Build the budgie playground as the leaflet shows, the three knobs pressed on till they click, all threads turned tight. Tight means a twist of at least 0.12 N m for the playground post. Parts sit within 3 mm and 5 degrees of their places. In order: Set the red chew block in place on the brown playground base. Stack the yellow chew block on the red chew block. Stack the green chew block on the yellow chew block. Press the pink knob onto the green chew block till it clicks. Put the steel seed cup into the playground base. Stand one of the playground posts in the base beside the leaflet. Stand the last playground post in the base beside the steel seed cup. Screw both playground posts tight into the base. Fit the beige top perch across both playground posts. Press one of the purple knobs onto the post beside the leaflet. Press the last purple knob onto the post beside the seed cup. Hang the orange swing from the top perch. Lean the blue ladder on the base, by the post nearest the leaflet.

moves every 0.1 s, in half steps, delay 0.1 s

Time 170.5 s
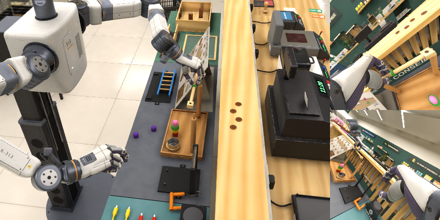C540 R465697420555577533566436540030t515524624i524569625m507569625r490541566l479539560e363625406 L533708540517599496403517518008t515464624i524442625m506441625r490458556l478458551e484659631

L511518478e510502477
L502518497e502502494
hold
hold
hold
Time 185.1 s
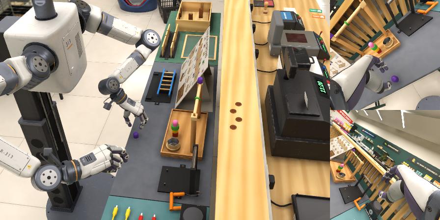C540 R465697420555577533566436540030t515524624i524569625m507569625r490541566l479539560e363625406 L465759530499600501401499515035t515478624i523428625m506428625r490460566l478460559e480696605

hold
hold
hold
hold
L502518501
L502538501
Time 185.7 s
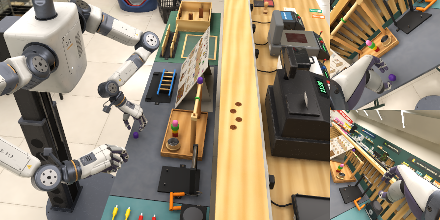C540 R465697420555577533565436540030t515524624i524569625m507569625r490541566l479539560e363625405 L465761530499600501401499515035t515478624i523428625m506428625r490460566l478460559e480696605

L502548501500500497500
L501540498t500495500i500505500m500505500
L500524500t500489500i500511500m500511500
L500510500t500489500i500511500m500511500
Lt500497500i500501500m500501500e504496498
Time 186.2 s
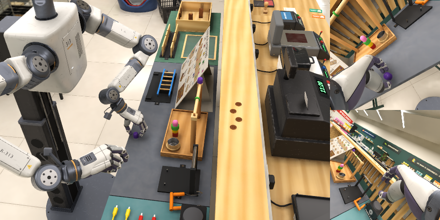C540 R465697420555577533566436540030t515524624i524569625m507569625r490541566l479539560e363625405 L466770530500600501401500515022t515471624i523435625m506435625r490460566l478460559e477700605

Lt502487496i499505498m500505498r500500498l501500498
Lt503475490i498511496m499510495r500500497
L500498500t504470487i498516494m499515493l501500497
L500484500r500500497
L503468500t503472488i498518494m500515493r500500497l500500498
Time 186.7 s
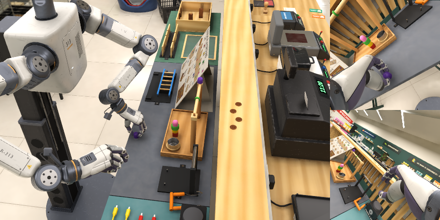C540 R465697420555577533566436540030t515524624i524569625m507569625r490541566l479539560e363625405 L465770530500600501401500515015t515467623i523435625m506437625r490460564l479460557e478700605

L510442490r500500497l500500498e517476498
L519422482i497517494r500500497l500500498e526462489
L531404468t503473489i497515495m499513495r500500497l500499498e532454481
L541398461t502475490i497514495l500499498e532448477
L553394455t502476490m500512495r500499498l500499498e532444474
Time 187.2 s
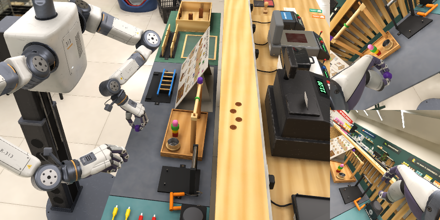C540 R465697421555577533565436540030t515524624i524569625m507569625r490541566l479539560e363625405 L469754527500600500401500515015t515467624i524436625m506438624r490460559l479460554e482693603

L563400455t502477491i498513495m501511495l500499498e530442477
L574410458t502478492i498513496r500499498e526442482
L585418459t502479492i498512496m500510496r499499499e523444490
L596430462r499499499e519446492
L602438464t502479492r499498499e514452491
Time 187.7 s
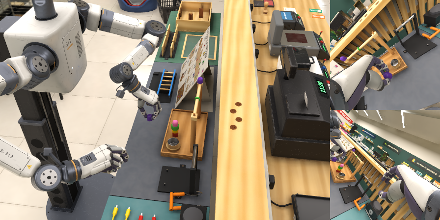C540 R465697420555577533566436540030t515524624i524569625m507569625r490541566l479539560e363625405 L486730516500600501401500515015t515467624i525437625m507438625r490459557l478459551e489678598

L605440463t502480493e512456487
L605442463e510458483
L606440462e509460474
L602444464e507460470
L594450468498500499500
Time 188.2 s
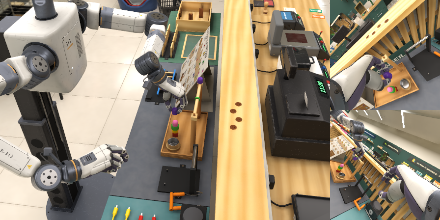C540 R465697420555577533566436540030t515524624i524569625m507569625r490541566l479539560e363625405 L513714506499600501401499515015t515468624i525437625m506438625r490457556l478458551e492667594

L576464475
L549490484
L523510492
L506514499
hold
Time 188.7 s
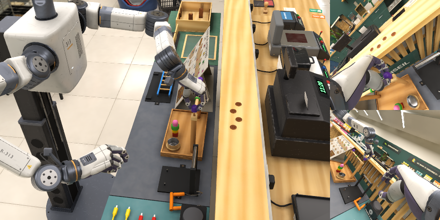C540 R465697420555577533566436540030t515524624i524569625m507569625r490541566l479539560e363625405 L529708501499600500401499515015t515468624i525437625m506438625r490457556l478458551e493663587

hold
L500502500
hold
hold
hold
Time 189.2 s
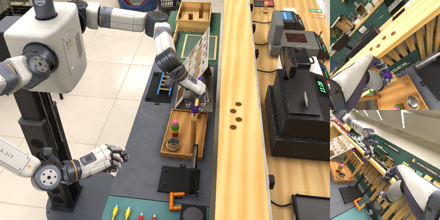C540 R465697420555577533566436540030t515524624i524569625m507569625r490541566l479539560e363625405 L529709501500600500401500515015t515468624i525437625m506438625r490457556l478458551e493663587

L497502500501500498500
L496504499504500495500
L496508499504500495500
L497510500502500497500
L499512502
L499510502
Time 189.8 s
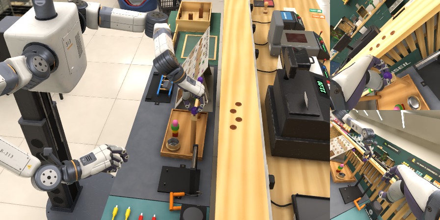C540 R465697420555577534565436540030t515524624i524569625m507569625r490541566l479539560e363625405 L529710501503600502401502515015t515468624i525437625m506438625r490457556l478458551e493664587

L500510500
L500510500
L500508500
L500506500
hold
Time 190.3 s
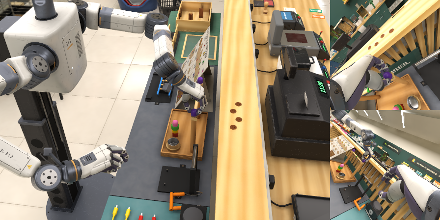C540 R465697420555577533566436540030t515524624i524569625m507569625r490541566l479539560e363625405 L529713501503600502401502515015t515468624i525437625m506438625r490457556l478458551e493665587

hold
hold
L500506500
L500512500
L500516500501500498500t503479492i497512496
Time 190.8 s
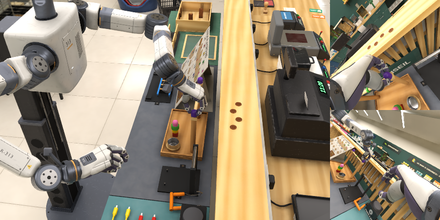C540 R465697420555577533565436540030t515524624i524569625m507569625r490541566l479539560e363625405 L529714501503600502401502515015t515468624i525437625m506438625r490457556l478458551e493665587

L500520500
L500522500
L502524501t503477491i497513495
L502524501t503476490m499511495
Lt504475490i498514495
